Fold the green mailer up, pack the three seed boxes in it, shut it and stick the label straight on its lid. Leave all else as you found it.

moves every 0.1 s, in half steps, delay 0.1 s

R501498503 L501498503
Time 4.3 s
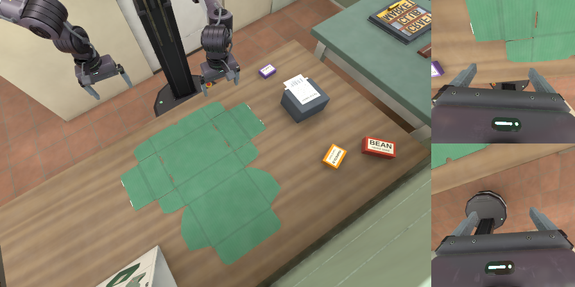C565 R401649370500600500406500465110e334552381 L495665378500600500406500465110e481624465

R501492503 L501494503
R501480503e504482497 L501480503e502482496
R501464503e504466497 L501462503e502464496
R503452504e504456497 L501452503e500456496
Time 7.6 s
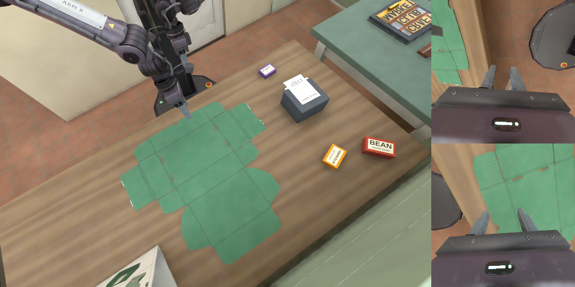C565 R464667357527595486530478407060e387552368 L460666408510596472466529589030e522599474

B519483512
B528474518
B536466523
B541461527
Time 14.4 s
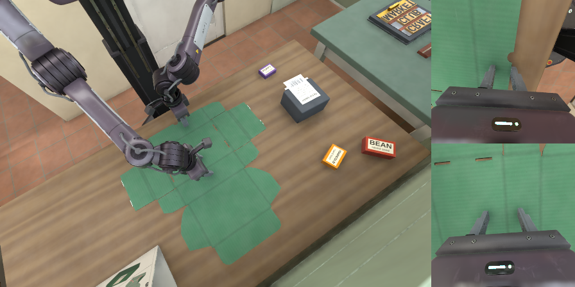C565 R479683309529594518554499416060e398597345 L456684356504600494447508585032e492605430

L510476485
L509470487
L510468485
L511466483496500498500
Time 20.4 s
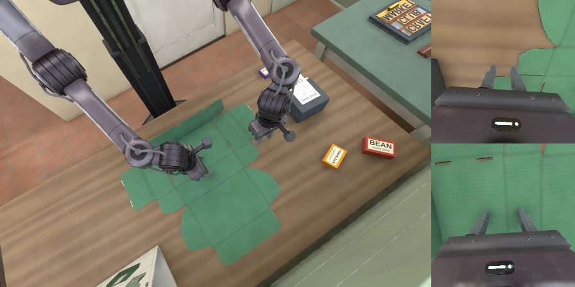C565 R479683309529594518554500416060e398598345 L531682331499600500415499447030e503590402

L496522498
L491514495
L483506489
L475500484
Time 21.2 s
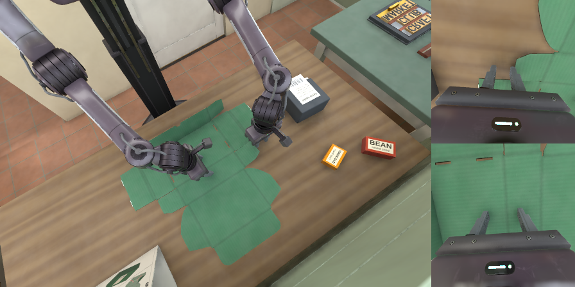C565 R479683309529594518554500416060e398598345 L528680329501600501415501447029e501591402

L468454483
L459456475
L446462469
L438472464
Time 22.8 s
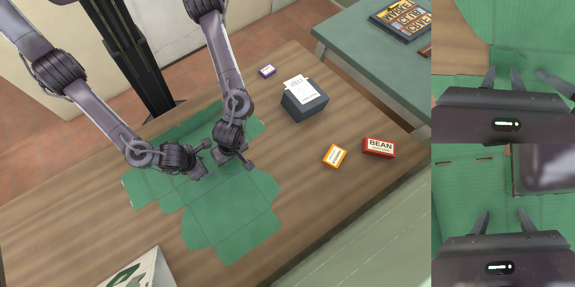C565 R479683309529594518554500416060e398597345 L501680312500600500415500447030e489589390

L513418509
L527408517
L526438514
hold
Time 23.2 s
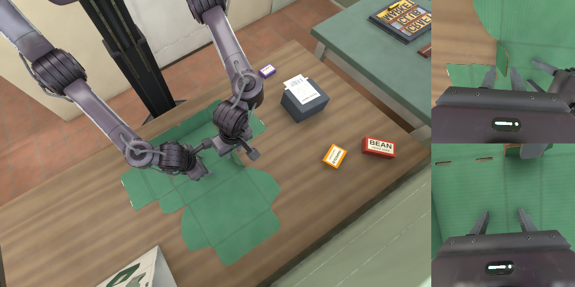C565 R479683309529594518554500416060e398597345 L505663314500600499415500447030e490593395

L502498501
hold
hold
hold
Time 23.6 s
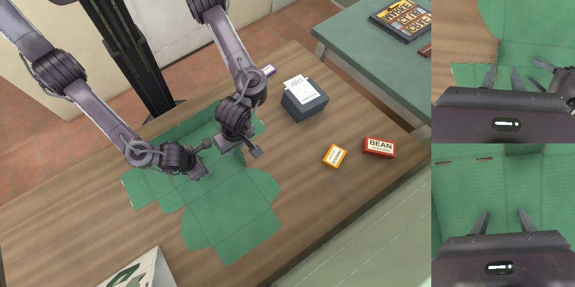C565 R479683309529594518554500416060e398597345 L505663315500600500415500447030e490593395

hold
R493524510499500502484 L499500502500500500540
R492504502 L488494514496500498540e496512516
R486482492499506502500 L476490528495500497540
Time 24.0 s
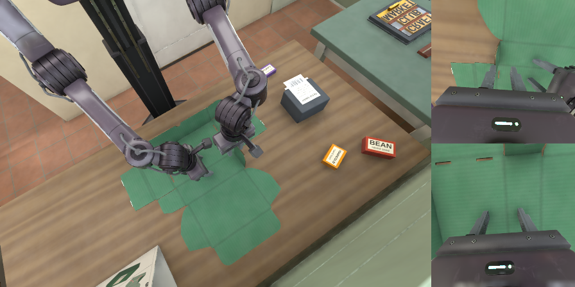C565 R479683309529594518554500416060e398598346 L504663315501600499415500447030e489594396

R461464476499530506500 L465492536493500496540
R432456461499556511500 L454496534493500496540
R413466451498566512500 L449504527494500494540
R411476438498570512500 L448512517494500494540
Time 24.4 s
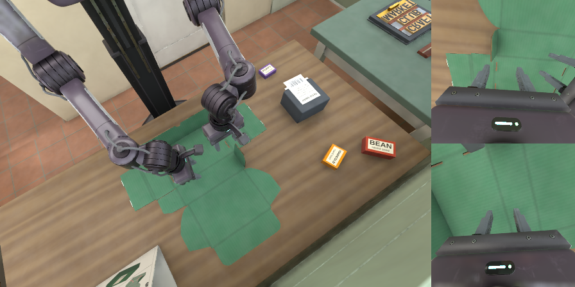C565 R467676301527596507522501402044e388604353 L495662322504600494415500447070e484601406

R414486428498570512500 L453522506493500496530
R417492426499570515500 L458530498495500497500
R418494428503568515500 L463534493495500497500
R418494428508568515500 L466536491493500496500
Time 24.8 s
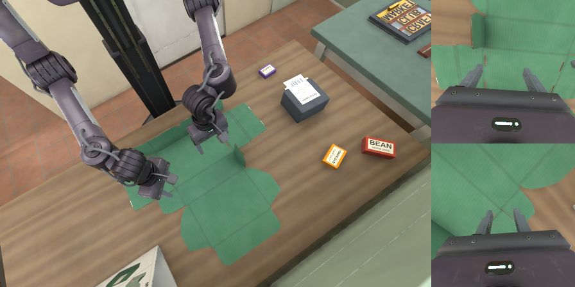C565 R448673284517598496469501405044e382606354 L485668321507599490415500447100e485602411

R416494429510568515500 L471540491493500496500
R421498432510568515500 L475542491492500498500
R443528453510568515500 L487542495490500497500
R469556474508562514500 L496542500493502496500
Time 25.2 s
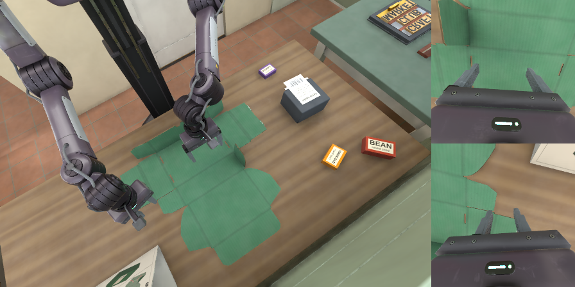C565 R433675270504600498425502434044e383603346 L480678319510598484415500447100e489601411

R486552492503538511500 L501534503
R497532501 L498526504498500499500
R505520507500500500500 L496522507
R509512509 L495520509
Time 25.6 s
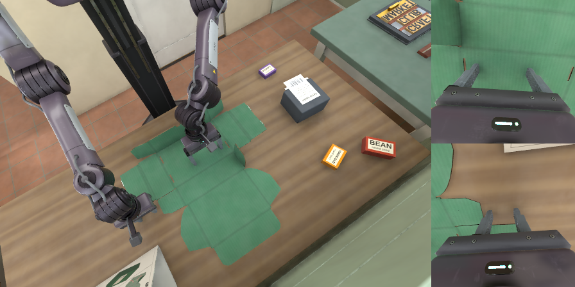C565 R431684269500600500415500448044e386600342 L480684319511598482415500447099e490601411

R519506515500500500500 L497522510
R526500514
R521488511
R516476509
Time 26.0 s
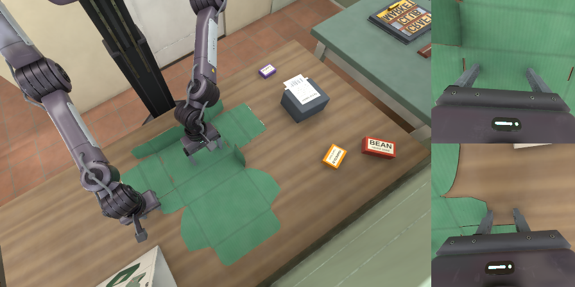C565 R434684271499600500415499448042e387600342 L480684319511598482415500447099e490601411

R518462510
R521454511
R532452517
R539454524
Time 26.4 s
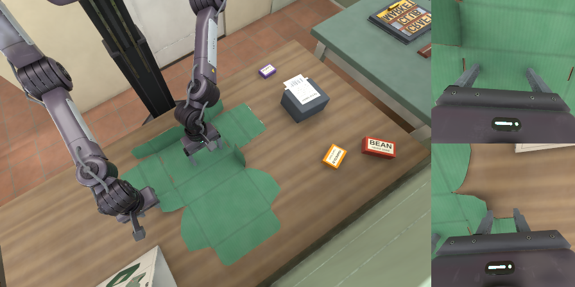C565 R436675272499600500415499448042e386601345 L480684319512598482415500447099e490601411

R552460530
R559472534
R563486539
R560494537
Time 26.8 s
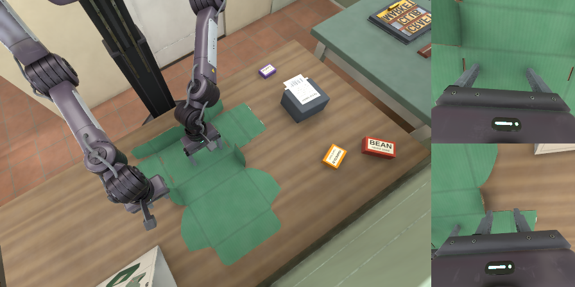C565 R448668279499600500415499447044e390601348 L480684319511598482415500447099e490601411

R554512534
R547528530
R539540525
R529546518
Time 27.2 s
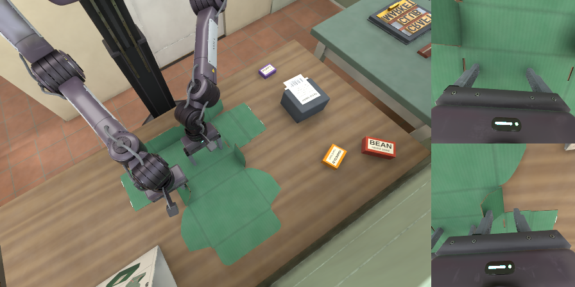C565 R459673286499600500415500448044e396600348 L480684319511598482415500447099e490601411

R517548511
R509542505
R503528504
R500506500
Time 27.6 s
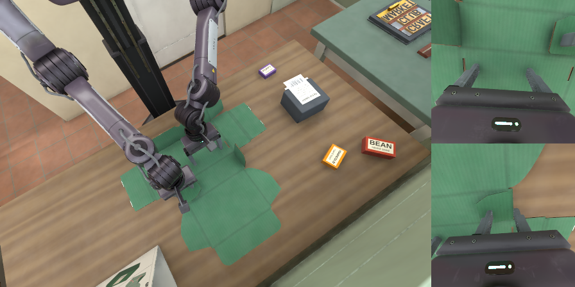C565 R461682287500600500415500448044e399597346 L480684319511598482415500447099e490601411

R499474502
R500444500
R495422493
R484418482
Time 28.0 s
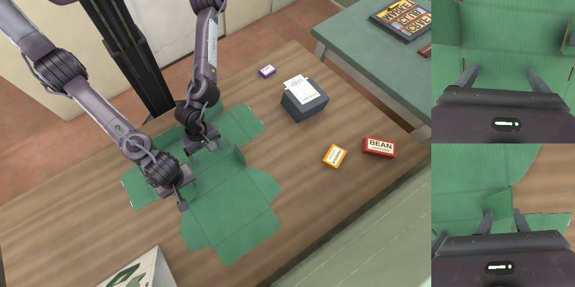C565 R461671287500600500415500448044e396599348 L480684319511598482415500447099e490601411

R478436474
R478464470
R486492479
R496512491
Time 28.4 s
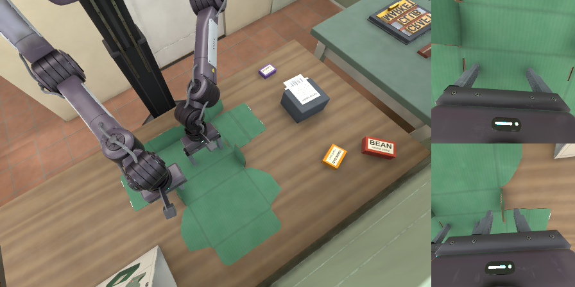C565 R457663282500600500415500448044e395599347 L480684319511598482415500447099e490601411

R501526498
R500530500
R500520500
hold
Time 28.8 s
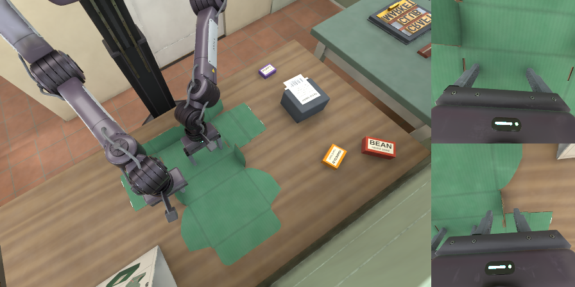C565 R457668281500600500415500448044e396599346 L480684319511598482415500447099e490601411

hold
hold
R502514501500498500460
R503526499500498500460
R503520499500500500460
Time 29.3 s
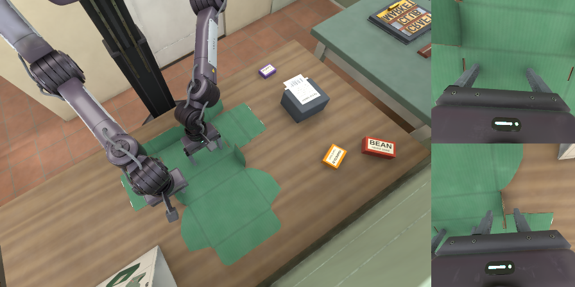C565 R458670281499600500415500447044e396598345 L480684319511598482415500447099e490601411

R500506500500500500462
hold
hold
hold
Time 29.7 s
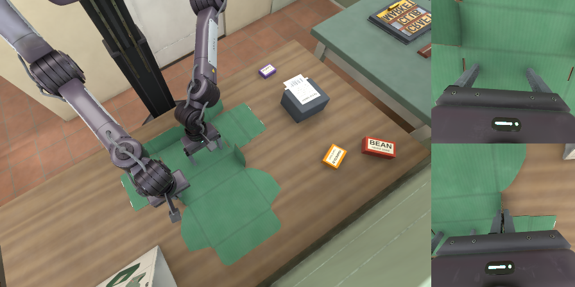C565 R458672281500600500415500447003e397598345 L480684319511598482415500447099e490601411

hold
hold
hold
R493496505496500498504
R489490512493500496500
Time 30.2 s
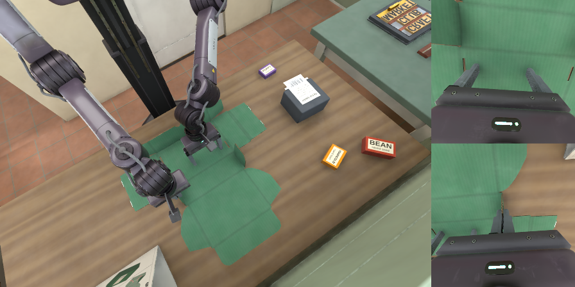C565 R458672281500600500415500447002e396599346 L480684319511598482415500447099e490601411

R484486521490500497500
R480484528490498497500
R477484538491498495500
R474488543491498495500
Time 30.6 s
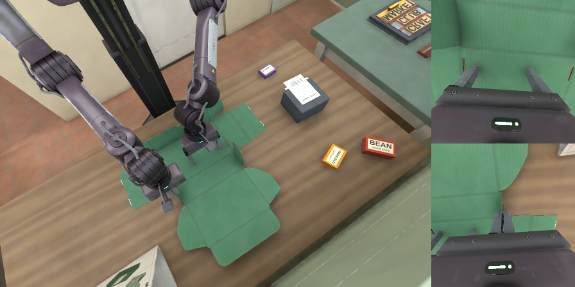C565 R455670285506599490415500448003e385605355 L480684319511598482414500449099e490601411

R474494547489496494504
R475504550489496494500
R474516552489496494500
R472528551491496495500
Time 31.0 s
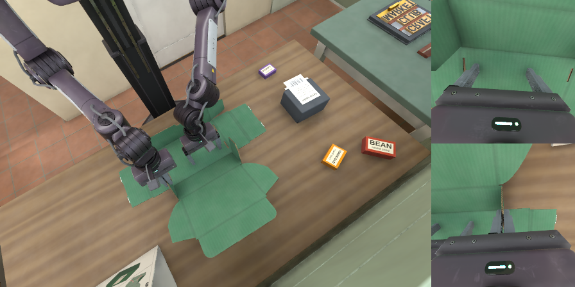C565 R450668292514596477414500449003e371609364 L479684319510598482414500449099e490601410

R474540547491496495500
R479546543491496495500
R483552536490496497500
R487554527492496498500
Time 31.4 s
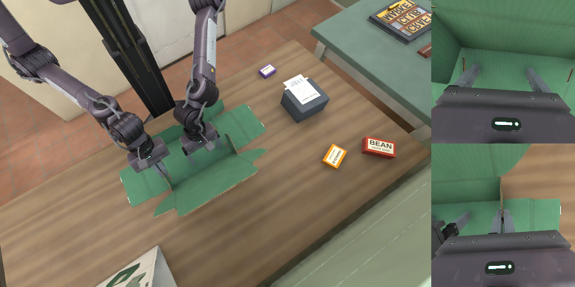C565 R445673301521592467414501449003e359609368 L479684319511598482414500449099e490601410

R494556515503496504500
R500554504515496510500
R504548497518498512500
R504546497518498512500 L503516506500498500500
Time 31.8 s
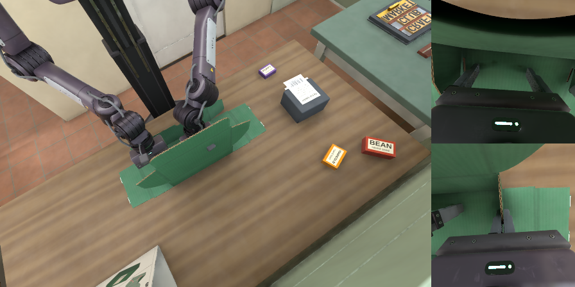C565 R444681304519593469415500447003e361609369 L479683319511598481415500448099e490601410

R504534497 L503484506491498495500
L503444504483500489500e535500540
L502408496477500488500e544494540
L499398497477500488500
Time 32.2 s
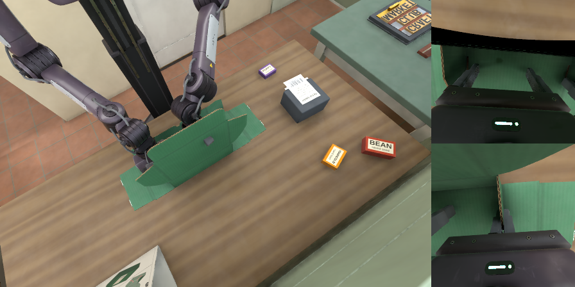C565 R444683303516595474415500447003e364609368 L480675320517595473415500448100e496601417

L502398496478498486500
L504398493476498485500
L508398486476500485500
L510402482476500485500
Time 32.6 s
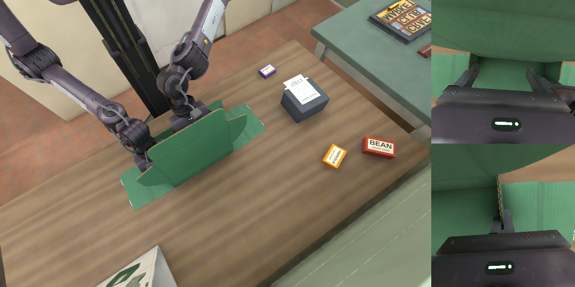C565 R445683303517595474415500447003e364609368 L480653319527586457415500447100e505596422

L511408479477500488500
L517422473479500489500
L534458446487500491500e524470465
L549496418e497484451
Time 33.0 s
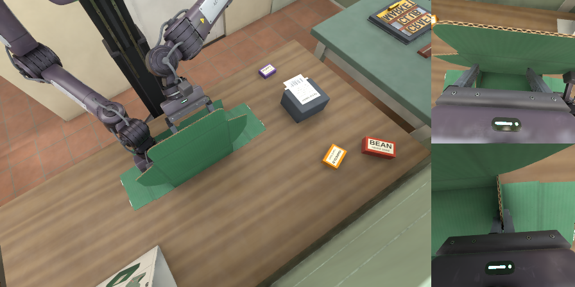C565 R445683303517595474415500447003e364609368 L484634313535575444415500447100e513589418

L551522410
L546534423
R496520503 L528522456
L510506485
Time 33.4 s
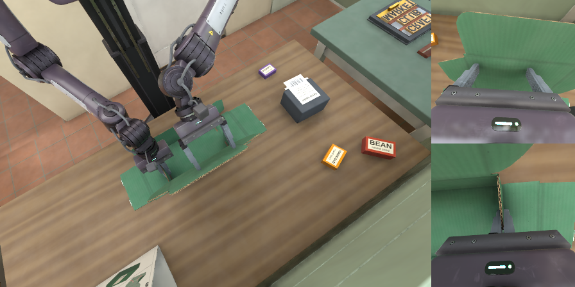C565 R445683303516595474415500447003e364609368 L494639296536575444415501447100e510588409

hold
hold
L488498543500498500460
L476494587500498500460
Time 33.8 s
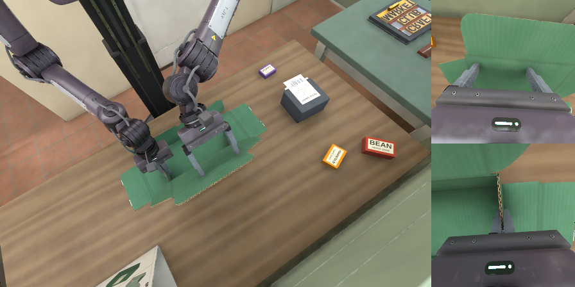C565 R445683303516595474415500447003e364609368 L495639297536574443415500447100e512588411

L472500615507500504460
L475506621512500507500
L482518622519500510460e484530596
L491528622523500512467e461540602
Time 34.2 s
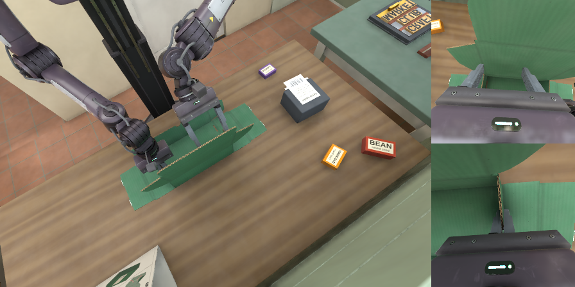C565 R445683303516595474415500447003e364609368 L489639321533579448415500447066e513592431

L498536622525500513500e442542607
L498538622526502514500e426538603
L498540622526502514500e414530596
L500540621525500513500e404524589
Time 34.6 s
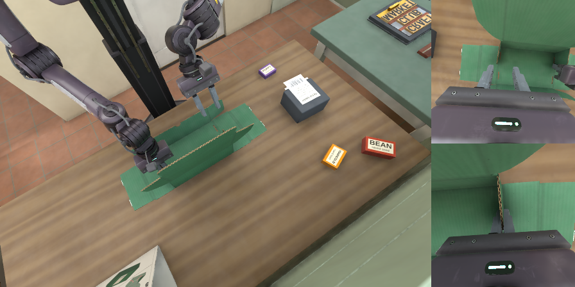C565 R445683303516595474415500447003e364609368 L488646347523590462415500448040e498600453

L500540621525500513500e394518579
L501544616526500514500e391512559
L501558587526500514500e412512520
L499574552525500513500e455514491
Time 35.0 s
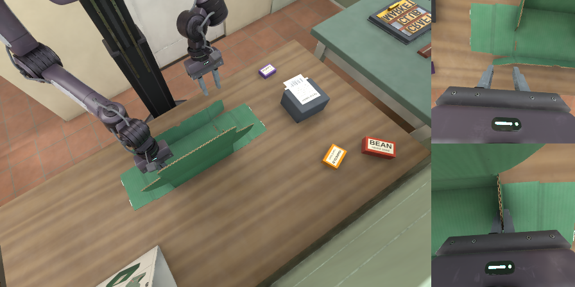C565 R445683303516595474415500447003e365609368 L488656372512597479415500448040e477602465

L497576521516500509500e524496497
L502570505
L512562499
L516550495
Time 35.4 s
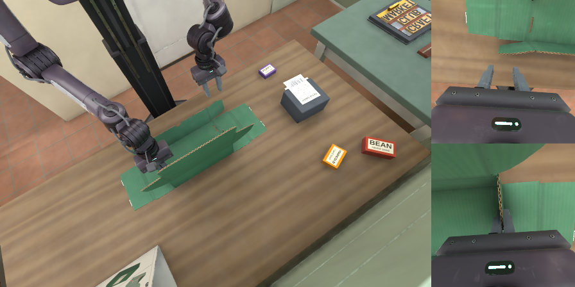C565 R445683303516595474415500447003e364609368 L488671377507599488414500448040e487600465

L527530483
L539514471
L541514458
L537518449
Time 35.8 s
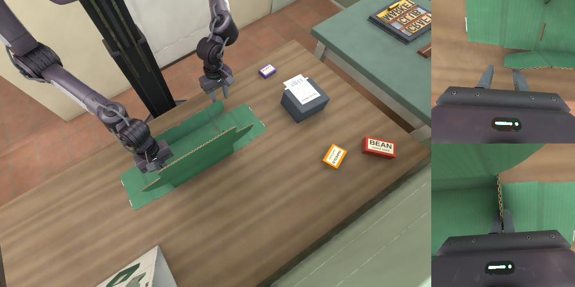C565 R445683303516595474415500447003e364609368 L496678372507599488415500448040e490601459

L525512441
L516502436
L504498434
L491498436
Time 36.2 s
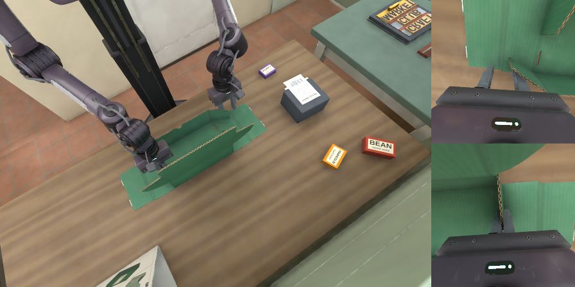C565 R445683303516595474415500447003e364609368 L501680361507599488414500448040e491604449

L475498445
L464498458
L460500469
L457500479
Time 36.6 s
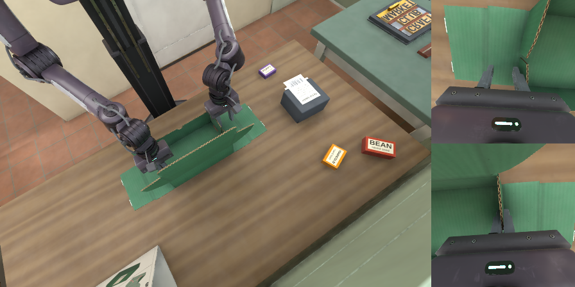C565 R445683303516595474415500447003e364609368 L496680349507599488415500448040e489606438

L450500491
L444500502
L444500515
L452494522e498500517
